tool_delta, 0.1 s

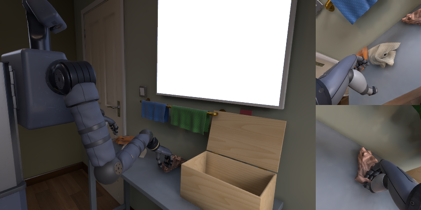R 37 485 939, 5 100 3, 88 -6 48, 8, tips 15 34 125, 21 57 126, 4 58 125, -13 56 122, -28 58 109. L -308 376 1129, 1 100 0, -74 0 -68, 73, tips 15 -3 125, 21 -91 126, 4 -91 125, -12 -92 122, -28 -93 108. Camera 506, 0 15 99, 100 -1 0

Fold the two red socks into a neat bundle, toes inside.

R500501503502500500492t500507500i500494500m500496501r500494500l500495500 L500499500500500500501t500500500i500500500r500500500l501500500
